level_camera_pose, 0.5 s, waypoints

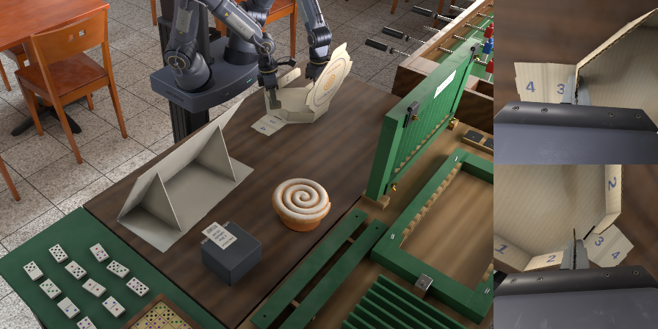R 101 996 1425, 18 97 -14, 5 -15 -99, 2. L 281 1031 1550, 7 100 -6, -66 0 -75, 2. Base. Camera 1046, 0 68 74, 100 0 0
R525749606518597486505485401002 L570758638507600494434500425002 B500500500

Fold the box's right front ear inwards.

R524749603519597484439499421024 L570760638506600494435500424000
